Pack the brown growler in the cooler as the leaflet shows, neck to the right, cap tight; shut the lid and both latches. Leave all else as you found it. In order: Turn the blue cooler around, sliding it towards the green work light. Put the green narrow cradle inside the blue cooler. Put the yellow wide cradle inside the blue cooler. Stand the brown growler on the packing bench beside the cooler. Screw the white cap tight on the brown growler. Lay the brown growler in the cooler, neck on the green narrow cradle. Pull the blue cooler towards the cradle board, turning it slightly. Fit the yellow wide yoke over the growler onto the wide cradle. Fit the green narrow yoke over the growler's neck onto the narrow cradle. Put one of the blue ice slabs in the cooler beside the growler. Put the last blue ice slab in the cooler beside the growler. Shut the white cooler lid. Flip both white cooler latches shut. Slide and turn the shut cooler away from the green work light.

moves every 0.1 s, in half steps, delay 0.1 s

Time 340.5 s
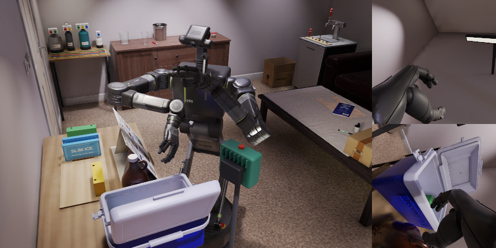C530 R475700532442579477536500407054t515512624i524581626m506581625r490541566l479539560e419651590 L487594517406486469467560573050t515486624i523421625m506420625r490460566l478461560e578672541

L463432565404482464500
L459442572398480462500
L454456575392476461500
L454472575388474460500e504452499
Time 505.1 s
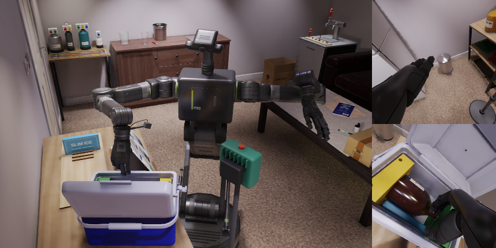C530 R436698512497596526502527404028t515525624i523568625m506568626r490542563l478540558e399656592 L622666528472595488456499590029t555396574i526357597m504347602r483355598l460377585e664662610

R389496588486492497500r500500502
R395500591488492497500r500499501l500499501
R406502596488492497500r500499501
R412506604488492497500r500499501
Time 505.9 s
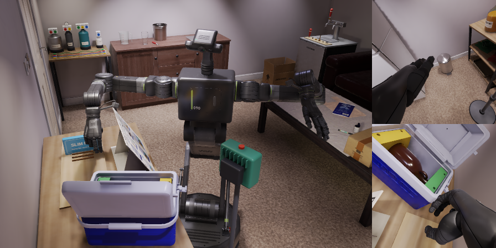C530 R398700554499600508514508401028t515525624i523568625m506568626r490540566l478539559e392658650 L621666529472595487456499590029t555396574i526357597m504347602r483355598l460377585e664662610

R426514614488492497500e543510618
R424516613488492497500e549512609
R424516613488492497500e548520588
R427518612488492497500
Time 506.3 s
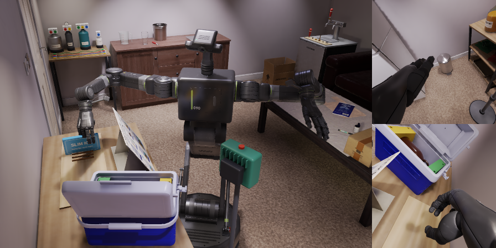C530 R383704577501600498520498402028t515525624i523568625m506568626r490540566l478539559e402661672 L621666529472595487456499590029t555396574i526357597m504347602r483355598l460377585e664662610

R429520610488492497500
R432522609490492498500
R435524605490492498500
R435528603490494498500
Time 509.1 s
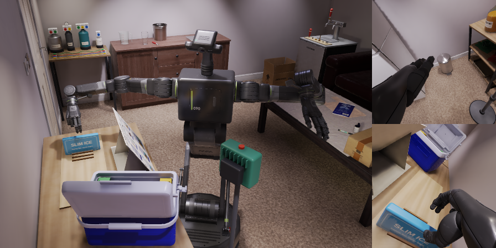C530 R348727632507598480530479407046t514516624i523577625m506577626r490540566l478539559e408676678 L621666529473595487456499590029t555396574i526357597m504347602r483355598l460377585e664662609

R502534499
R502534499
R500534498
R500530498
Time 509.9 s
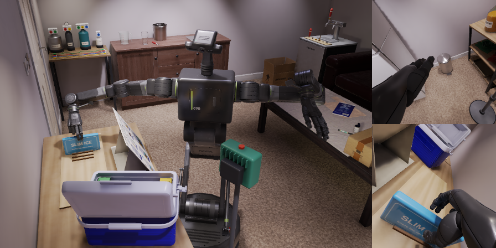C530 R348738632506598480530479407046t514516624i523577625m506577626r490540566l478539559e407681676 L621666529473595487456499590029t555396574i526357597m504347602r483355598l460377585e664662609

hold
Rt501506500i500495500m500494500
Rt501512500i500489500m500488500
Rt500512500i500488500m500487500
Rt500511500i500488500m500488499
Rt500508500i500495500m500494499
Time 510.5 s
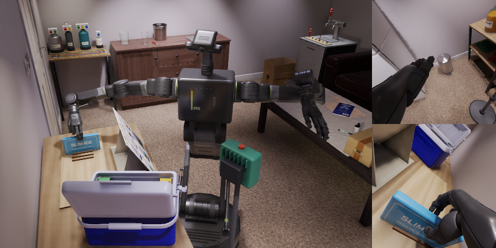C530 R348738632506598480530479407021t515528624i523565626m506564626r490540566l478539559e407681676 L621666529473595487456499590029t555396574i526357597m504347602r483355598l460377585e664662609

Rt500498500i500497500m500500499
Rt501509497i499496498m500495498r500500499l501500499
Rt502519494i499491497m500490496r500500497l501500497
Rt503527490i498488496m499486495
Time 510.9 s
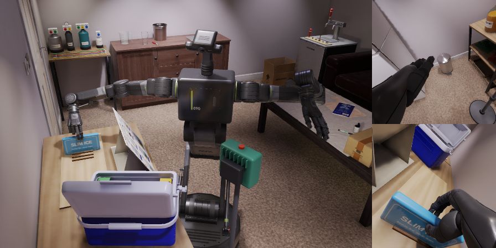C530 R348738632506598480530479407019t515529624i523563625m506563625r490540565l479539558e407681676 L621666529473595487456499590029t555396574i526357597m504347602r483355598l460377585e664662609

Ri498487496m499487494r500500497
Rt503527490i498486495m499485494r500500497l500500498
Rt503526490l500500498
R500492498m500486494r500500497l500501498
R500480498t502525491i498487496r500500497l501501498
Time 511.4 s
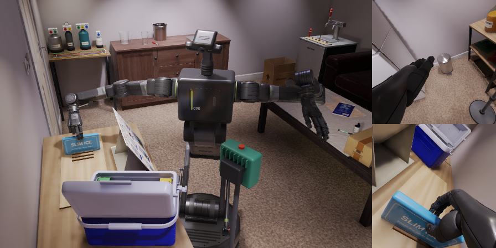C530 R348737633506598480530479407017t515530624i523562625m506562625r490540560l479540555e407681676 L621666528473595487456499590029t555396574i526357597m504347602r483355598l460377585e664662609

R500454498t502524491i499488496m499488494l500501498
R503424497t502523492i499489497m499488495r500501498l500501498
R503396497t502521493i499490497m499489496l500501498
R503380497t502520493m499490496r499501498
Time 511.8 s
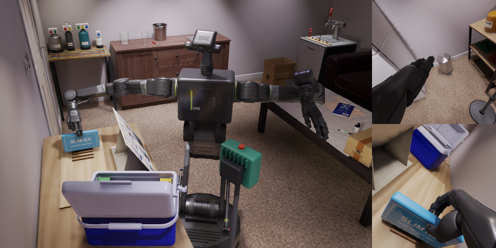C530 R348728633506598480530479407017t515529624i524562625m507562625r491541558l479541552e408676679 L621665529473595487456499590029t555396574i526357597m504347602r483355598l460377585e664662609

R508376485t502519494i498491497r499501499l500501499
R517382465t501518494i498492497m499490496
R525388442498502500500m500491496r500502499e501464511
R533394426498504500500e502464507
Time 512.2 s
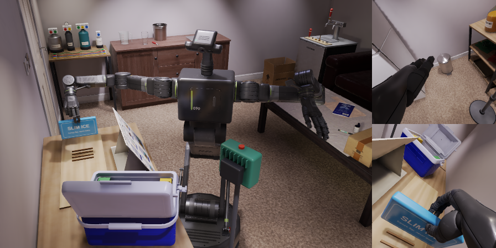C530 R350704628506598480530479407018t515529624i523562625m506562626r490542556l478542551e408667681 L621666529473595487456499590029t555396574i526357597m504347602r483355598l460377585e664662609

R539404411498506500500t502519494
R545422402498506500500t502520493i499491497m499490496
R550438391496506499500
R553456386496506499500
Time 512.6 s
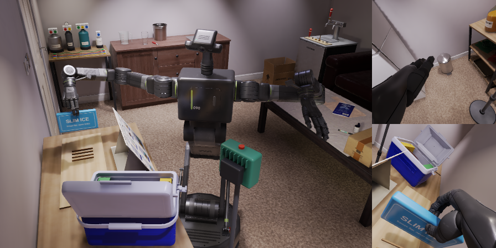C530 R358686610506598479527478406018t515529624i523562625m507562626r490543556l478542551e408663681 L621666528473595487456499590029t555396574i526357597m504347602r483355598l460377585e664662610

R557468378494508499500t502522493i499490497
R559476379494508499500
R560478377496508499500
R560478375496508501500
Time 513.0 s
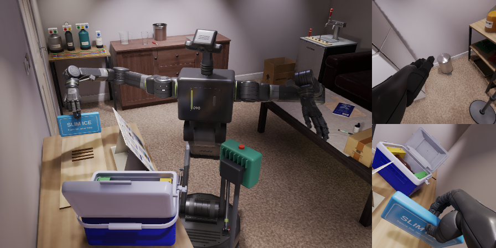C530 R371680583505597476521475405018t515529624i524562625m506562626r490543556l478542551e404660675 L621666528473595487456499590029t555396574i526357597m504347602r483355598l460377585e664662610

R560480375496510501500
R560480377494510499500t501521493i498491497
R562482377494508499500t501520494
R565484380496508501500
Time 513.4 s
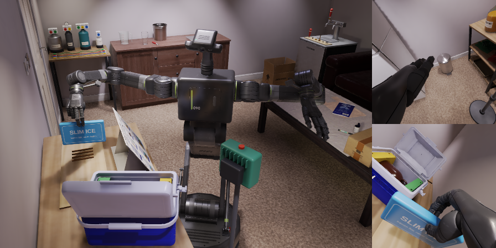C530 R382677561504596473516473405018t515529624i524562625m506562626r490543556l478542551e397657664 L621666528473595487456499590029t555396574i526357597m504347602r483355598l460377585e664662610

R569486381496508501500
R572490384494510499500
R577492383494510499500
R578494385496510501500i499492497m500491496
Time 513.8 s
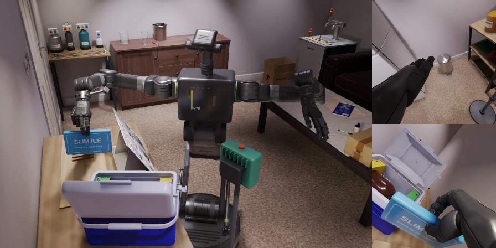C530 R396676537503596471510471405018t515529624i523562625m506562626r490543556l478542551e391657646 L621666528473595487456499590029t555396574i526357597m504347602r483355598l460377585e664662610

R580494386496508501500t502519494
R581496390496508499500
R581498397496508499500m499491496e501504387
R580500404496508501500e513502392
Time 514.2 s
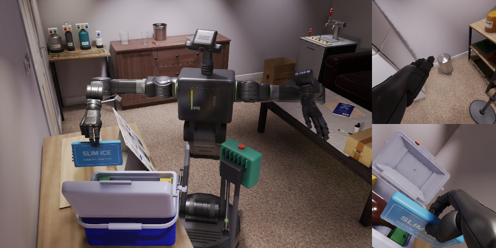C530 R414676512502595469504469405018t515529624i524562625m507562626r490543556l478542551e390659622 L621666528473595487456499590029t555396574i526357597m504347602r483355598l460377585e664662610

R581500413496506501500t501520493e517504397
R581506423e524508403
R580508429498504500500e526506412
R581504432t502521493i499491498m499490496
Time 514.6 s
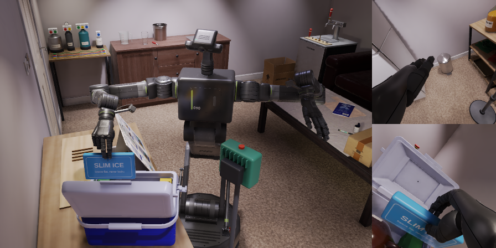C530 R429677497501594467502467406018t515529624i524562625m506562626r490543556l478542551e395660601 L621666528473595488456499590029t555396574i526357597m504347602r483355598l460377585e664661610

R573508438498504501500t502522492i499491497
R564502448
R544502466t501521493
hold
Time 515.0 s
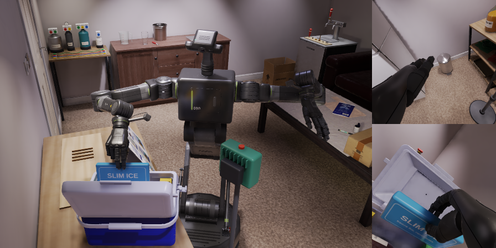C530 R444679484500594466500466406018t515529624i524562625m506562626r490543556l478542551e402661587 L621666528473595488456499590029t555396574i526357597m504347602r483355598l460377585e664662610

R500496498
hold
hold
hold
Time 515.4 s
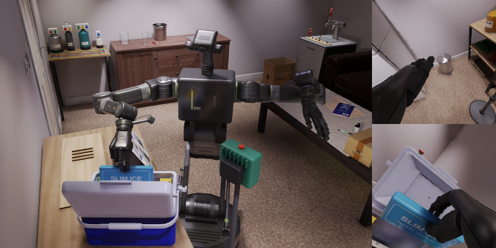C530 R445679483500594466500466406018t515529624i524562625m506562626r490543556l478542551e402661587 L621666528473595488456499590029t555396574i526357597m504347602r483355598l460377585e664662610

hold
R499494504
R499494506
hold
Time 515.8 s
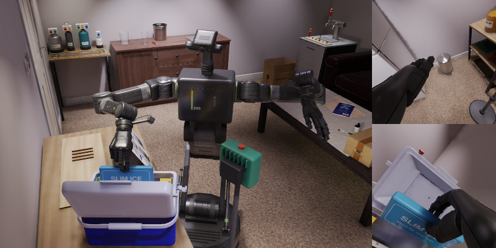C530 R445679484500594466500466406018t515529624i524562625m506562626r490543556l478542551e402661587 L621666528472595488456499590029t555396574i526357597m504347602r483355598l460377585e664662610

hold
hold
hold
Re497480505
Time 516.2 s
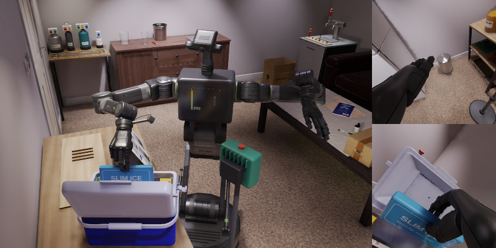C530 R445679484500594466500466406018t515529624i524562625m506562626r490543556l478542551e402661587 L621666528472595488456499590029t555396574i526357597m504347602r483355598l460377585e664662610

Re496462507
Re495448511
Re498448510
Re500452508 Le501496502
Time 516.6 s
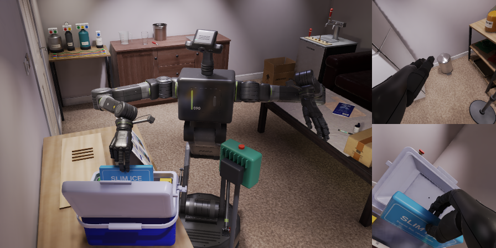C530 R445679484500594466500466406018t515529624i524562625m506562626r490543556l478542551e401653589 L621666528473595488456499590029t555396574i526357597m504347602r483355598l460377585e664662610

Re502452509
Re505454505
R501494502e507452506
Re509450506
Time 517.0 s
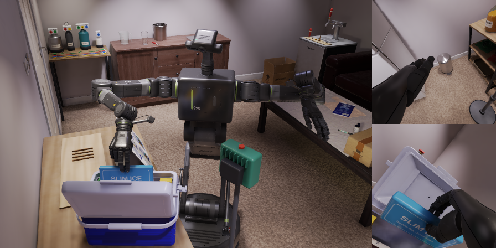C530 R445679484500594466500466406018t515529624i524562625m506562626r490543556l478542551e402643590 L621666528472595488456499590029t555396574i526357597m504347602r483355598l460377585e664662610

Re511450505
Re514450503
Re516448504
Re520446503
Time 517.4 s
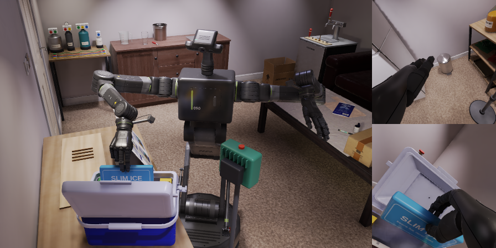C530 R445679484500594466500466406018t515529624i524562625m506562626r490543556l478542551e404633591 L621666528472595488456499590029t555396574i526357597m504347602r483355598l460377585e664662610

R498494501e516460502
Re507480504
hold
hold
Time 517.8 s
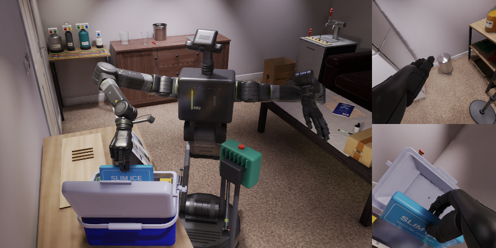C530 R445679484500594466500466406018t515529624i524562625m506562626r490543556l478542551e406628591 L621666528472595488456499590029t555396574i526357597m504347602r483355598l460377585e664662610

R500496502
hold
R500502502498500500500
R501524502496500499500e488530497
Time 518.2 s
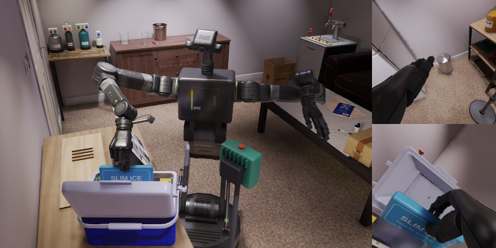C530 R445680484500594466500466406018t515529624i524562625m506562626r490543556l478542551e406628591 L621666528472595488456499590029t555396574i526357597m504347602r483355598l460377585e664662610

R500550502494500500500e483550494
R498574501491502502500e484558490
R498584500489502501500
R500590498488500499500
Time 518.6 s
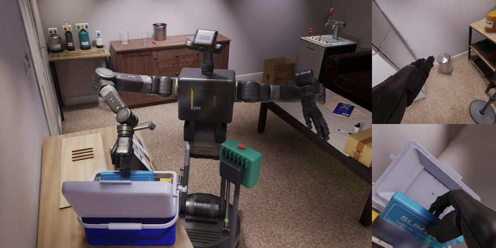C530 R445691483499592462499462408018t515529624i524562625m506562626r490543556l478542551e403639589 L621666528472595488456499590029t555396574i526357597m504347602r483355598l460377585e664662610

R500588498488498499500
R499574498485500500500
R499562498485500500500
R501552496487500501500e499548496
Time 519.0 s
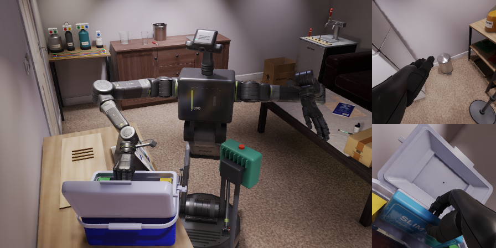C530 R445708482499589454499454411018t515529624i524562625m506562626r490543556l478542551e402654588 L621666528473595488456499590029t555396574i526357597m504347602r483355598l460377585e664662610

R501546496489500501500e504540491
R501542494494500500500
R500540494
R500532494
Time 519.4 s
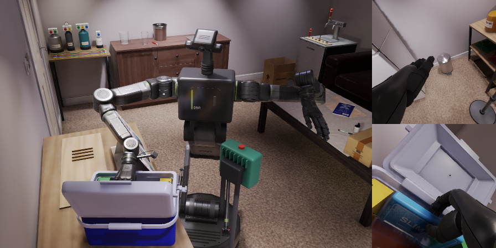C530 R445719481499586450499450414018t515529624i524562625m506562626r490543556l478542551e403661586 L621666528473595488456499590029t555396574i526357597m504347602r483355598l460377585e664661610

R499524496
R499512498500500500500t503520493i498490497m500488494
hold
hold
